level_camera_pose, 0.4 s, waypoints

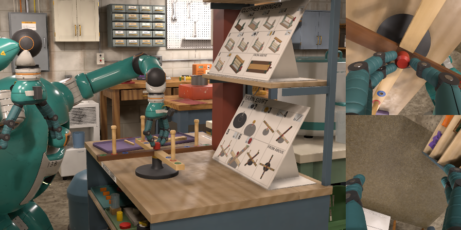R -355 231 1070, 0 100 0, 65 1 76, 126, tips 0 -75 146, 12 74 147, -12 74 147. L -61 351 1556, 0 100 0, -69 0 -73, 20, tips 0 19 145, 12 -18 146, -12 -18 147. Base. Camera 470, 0 16 99, 100 0 0
R411558518500600500565501576126t500500500i500500500m500500500 L485588639500600500431500427020t500500500i500500500m500500500 B500500500

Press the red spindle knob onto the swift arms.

L485588639500600500431500427029t500505500i500496500m500496499
